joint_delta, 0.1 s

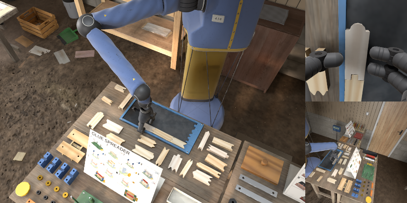R joints 93 65 -121 115 -63 -11 -16, 591 -451 31, 1 0 -100, -89 46 -1, 40, tips 0 -32 159, 15 30 160, -15 31 160. Torso joints 784. Base. Camera 1330 -368 1326, -58 -3 -81, -4 100 -1

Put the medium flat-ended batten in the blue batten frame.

R511499508511482507514501t500500500i500500500m500500500 B500500500
